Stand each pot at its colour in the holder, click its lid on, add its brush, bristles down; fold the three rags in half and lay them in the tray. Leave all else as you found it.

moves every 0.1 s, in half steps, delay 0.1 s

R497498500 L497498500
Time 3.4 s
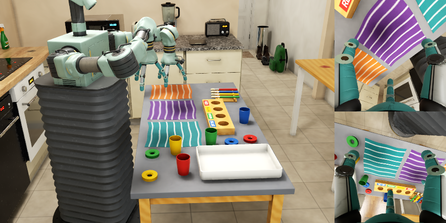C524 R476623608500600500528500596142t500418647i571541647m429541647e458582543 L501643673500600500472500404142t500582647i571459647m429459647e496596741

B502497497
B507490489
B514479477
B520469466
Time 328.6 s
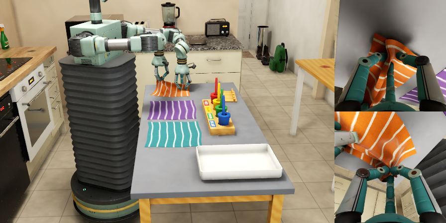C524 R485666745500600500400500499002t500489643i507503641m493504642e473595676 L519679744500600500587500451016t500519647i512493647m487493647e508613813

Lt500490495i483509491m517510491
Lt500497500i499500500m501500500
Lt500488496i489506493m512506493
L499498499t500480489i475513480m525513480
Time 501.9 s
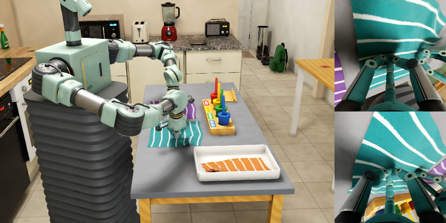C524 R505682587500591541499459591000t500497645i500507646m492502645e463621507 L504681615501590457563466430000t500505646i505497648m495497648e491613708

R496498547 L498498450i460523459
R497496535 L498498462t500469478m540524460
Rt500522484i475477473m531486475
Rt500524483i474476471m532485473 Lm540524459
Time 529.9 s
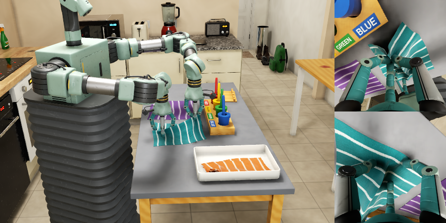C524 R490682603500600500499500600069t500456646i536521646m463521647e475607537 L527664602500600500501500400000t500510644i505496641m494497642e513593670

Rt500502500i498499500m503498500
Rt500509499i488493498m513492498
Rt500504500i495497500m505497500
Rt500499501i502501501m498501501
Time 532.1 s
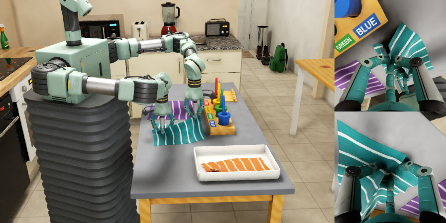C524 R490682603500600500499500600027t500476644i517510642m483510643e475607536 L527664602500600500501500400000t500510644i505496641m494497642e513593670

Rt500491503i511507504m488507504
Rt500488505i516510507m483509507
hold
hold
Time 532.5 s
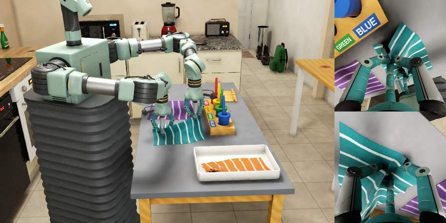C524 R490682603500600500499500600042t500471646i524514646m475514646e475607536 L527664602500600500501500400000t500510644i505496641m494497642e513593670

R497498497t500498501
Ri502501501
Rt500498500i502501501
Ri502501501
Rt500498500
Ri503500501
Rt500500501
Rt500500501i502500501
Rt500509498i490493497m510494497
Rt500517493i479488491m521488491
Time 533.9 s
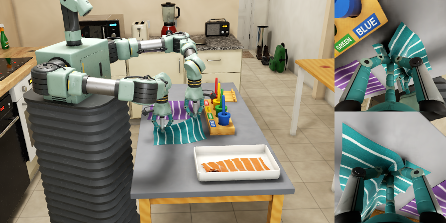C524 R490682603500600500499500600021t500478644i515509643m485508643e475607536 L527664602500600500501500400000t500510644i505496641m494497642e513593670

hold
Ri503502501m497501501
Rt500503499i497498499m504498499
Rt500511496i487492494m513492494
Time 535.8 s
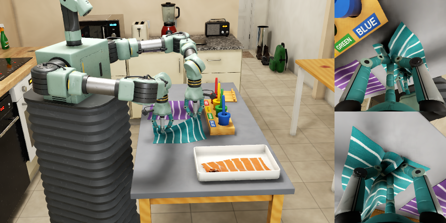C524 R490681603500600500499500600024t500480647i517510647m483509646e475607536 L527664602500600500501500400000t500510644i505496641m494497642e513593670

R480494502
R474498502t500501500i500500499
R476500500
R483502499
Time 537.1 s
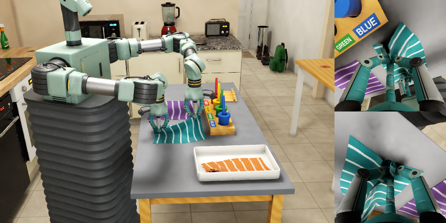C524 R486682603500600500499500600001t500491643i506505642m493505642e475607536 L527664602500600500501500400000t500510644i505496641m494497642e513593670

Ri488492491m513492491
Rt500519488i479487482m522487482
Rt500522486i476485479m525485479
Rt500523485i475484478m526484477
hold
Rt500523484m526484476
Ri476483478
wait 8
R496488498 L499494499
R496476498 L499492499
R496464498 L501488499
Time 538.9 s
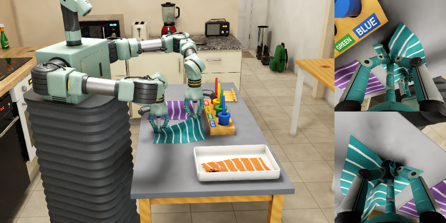C524 R486681603500600500499500600000t500491643i504505641m494505642e475606535 L527664602500600500501500400000t500510644i505496641m494497642e513593670

R494456497 L501486499
R494452497 L501484499
R493448498 L500482500
R493450498 L500482500
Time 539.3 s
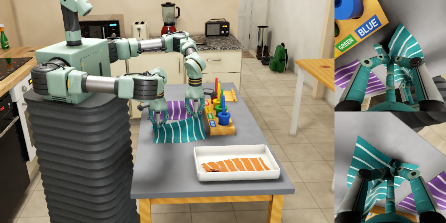C524 R485674603500600500499500600000t500491643i504505641m494505642e475601535 L528662602500600500501500400000t500510644i505496641m494497642e513592670

R494448497 L500482500
R494446497 L501476499
R494442497 L501466499
R493440498 L503460497
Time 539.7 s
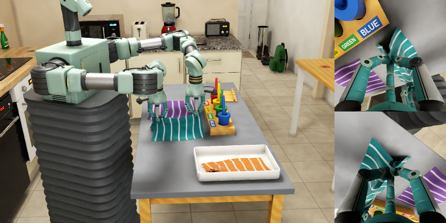C524 R485666603500600500499500600000t500491643i504505641m494505642e475595534 L529659602500600500501500400000t500510644i505496641m494497642e513590670

R493440498 L503456497
R493440498 L503456500
R493440498 L503456500
R493438498 L503456500
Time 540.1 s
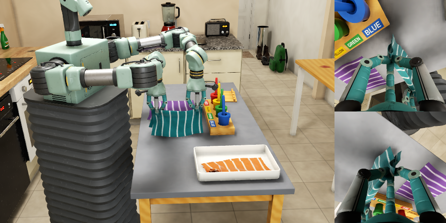C524 R484656602500600500499500600000t500491643i504505641m494505642e475589533 L530652602500600500501500400000t500510644i505496641m494497642e513585670

R493440498 L503458500
R493448498 L503462497
R493460498 L501470499
R493474498
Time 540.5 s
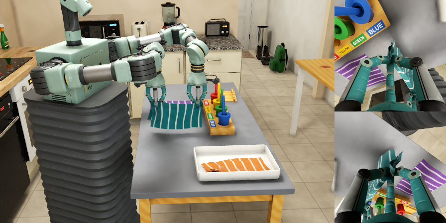C524 R484647602500600500499500600000t500491643i504505641m494505642e474582533 L530646602500600500501500400000t500510644i505496641m494497642e512582670

L499490499
hold
L499496499
hold
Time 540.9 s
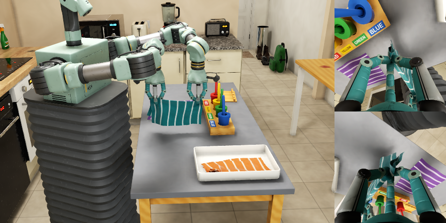C524 R483644602500600500499500600000t500491643i504505641m494505642e474581533 L530644602500600500501500400000t500510644i505496641m494497642e512581670

hold
hold
hold
hold
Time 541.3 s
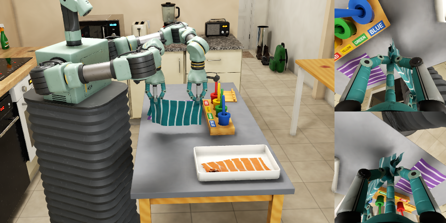C524 R483644602500600500499500600000t500491643i504505641m494505642e474581533 L530644602500600500501500400000t500510644i505496641m494497642e512581670

hold
hold
hold
hold
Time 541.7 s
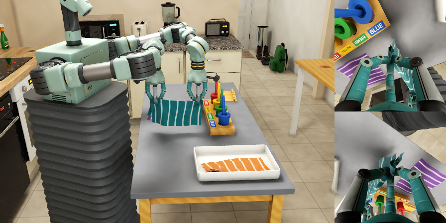C524 R483644602500600500499500600000t500491643i504505641m494505642e474581533 L530644602500600500501500400000t500510644i505496641m494497642e512581670

hold
hold
hold
hold
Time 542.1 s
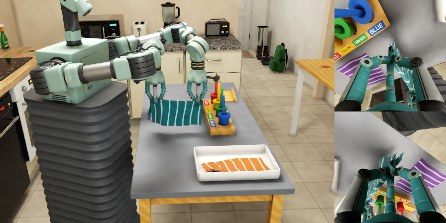C524 R483644602500600500499500600000t500491643i504505641m494505642e474581533 L530644602500600500501500400000t500510644i505496641m494497642e512581670

hold
hold
hold
hold
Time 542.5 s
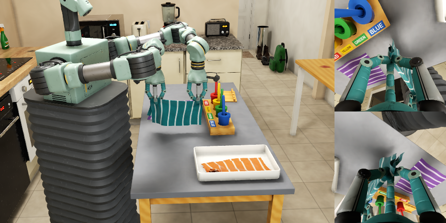C524 R483644602500600500499500600000t500491643i504505641m494505642e474581533 L530644602500600500501500400000t500510644i505496641m494497642e512581670

hold
B501497501
B505489504
B510477508
B515465511
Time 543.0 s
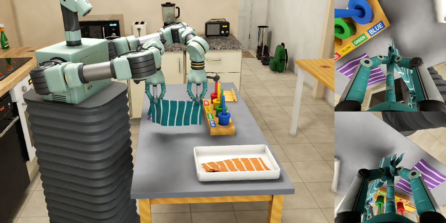C524 R483644600500600499498501600000t500491643i504505641m494505642e475581529 L531644600500600499502499400000t500510644i505496641m494497642e512581666

B519454514
B523446517
B526442519
B526441520
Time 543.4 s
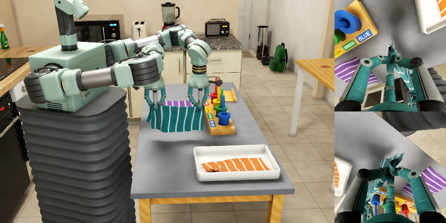C524 R484644579500600500493500600000t500491643i504505641m494505642e479582509 L531644581500600500507500400000t500510644i505496641m494497642e509581648

L501500507 B525442519
B524445518
B521452516
B517461513
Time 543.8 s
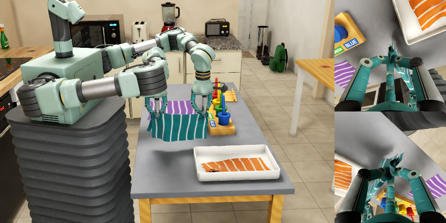C524 R486644559500600500488500599000t500491643i504505641m494505642e484581490 L533644564500600500512500401000t500510644i505496641m494497642e507581630

Lt500475483 B512472508
B507485504
hold
Lm527516475
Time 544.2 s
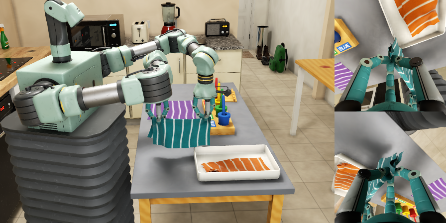C524 R487644551500600500487500599000t500491643i504505641m494505642e486581483 L534644557500600500513500401000t500510644i505496641m494497642e507581624

hold
hold
hold
hold
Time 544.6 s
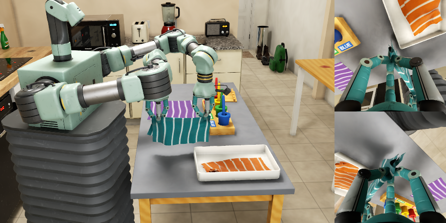C524 R487644553500600500487500599000t500491643i504505641m494505642e486581483 L534644559500600500514500401000t500510644i505496641m494497642e507581623

hold
hold
hold
hold
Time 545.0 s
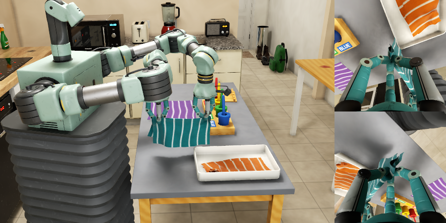C524 R487644552500600500487500599000t500491643i504505641m494505642e486581483 L534644558500600500513500401000t500510644i505496641m494497642e507581623

hold
hold
R497498497 L497496497
hold
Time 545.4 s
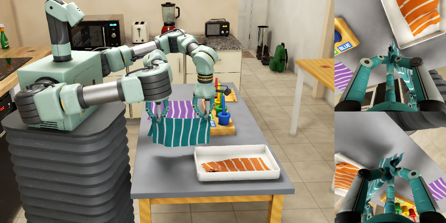C524 R487644552500600500487500599000t500491643i504505641m494505642e486581483 L534644558500600500513500401000t500510644i505496641m494497642e507581623

hold
hold
hold
hold
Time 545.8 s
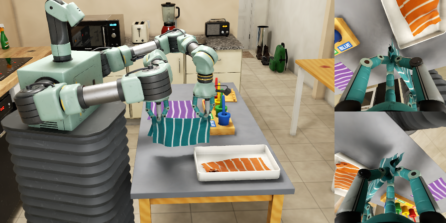C524 R487644553500600500487500599000t500491643i504505641m494505642e486581483 L534644558500600500514500401000t500510644i505496641m494497642e507581623

hold
hold
hold
hold
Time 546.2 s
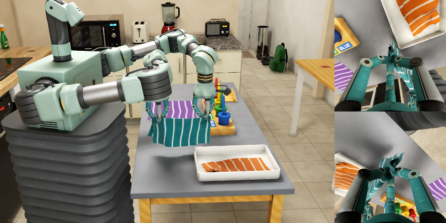C524 R487644553500600500487500599000t500491643i504505641m494505642e486581483 L534644558500600500514500401000t500510644i505496641m494497642e507581623

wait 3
R503496489 L505498490499500499500
R514496479 L515498481497500497500
R530496462500502497500 L529496463495502494500
R544496447500504497500 L542494448492502491500
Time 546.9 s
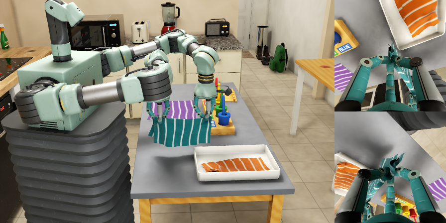C524 R489644550500600500487500599000t500491643i504505641m494505642e486581480 L536644556501600498513498401000t500510644i505496641m494497642e508581621

R556494431500506497500 L556494433489502488500
R563492421500506497500 L565494425487502485500
R569492416502506496500 L569494421485502484500
R571492417 L569494421484502485500
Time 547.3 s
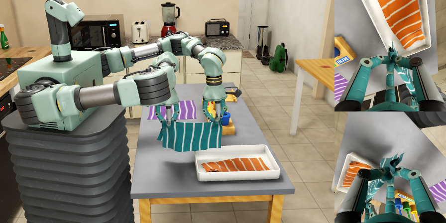C524 R500644538502600500490500599000t500491643i504505641m494505642e485580469 L547644544508599491512491401000t500510644i505496641m494497642e511583612

R571494417500506494500 L569494421484502485500
R571494417 L569494421484502485500
R571494414499506496500 L569494421485502484500
R571494414499506496500 L569492421485502484500
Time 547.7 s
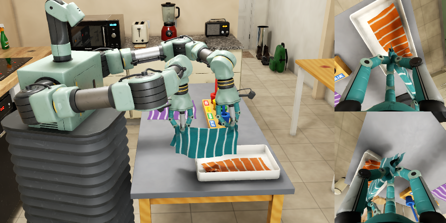C524 R513643524504600500492500600000t500491643i504505641m494505642e483579460 L559643530516597482509481402000t500510644i505496641m494497642e514586602

R571492414500506494500 L568494420485502484500i475516477
R571492414500506494500 L569494418485502484500
R571492414 L569494421485502484500
R569494416500506497500 L569496421485502484500
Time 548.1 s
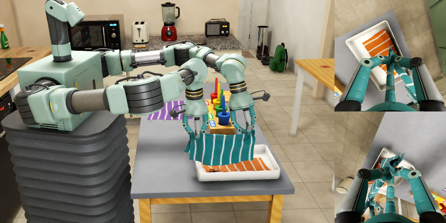C524 R525643510506600500495500600000t500491643i504505641m494505642e480579453 L572642516523594474506472404000t500510644i505496641m494497642e515589588

R568496417499506496500 L566498424485502484500
R563502424500506494500 L560502429487502485500
R548516437 L545518446489502488500
R532532455m527484476 L530534465
